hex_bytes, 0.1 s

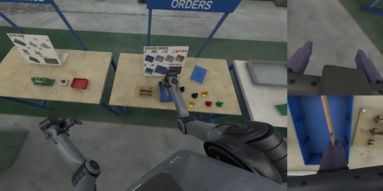R 200 805 401, 0 100 0, -98 0 -21, 3. L -547 790 48, 0 100 0, 86 0 51, 94. Base. Camera 925, 0 93 36, 100 0 0

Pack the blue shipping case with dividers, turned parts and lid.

82779E82380A80288AFF8800800800800800800000800800800
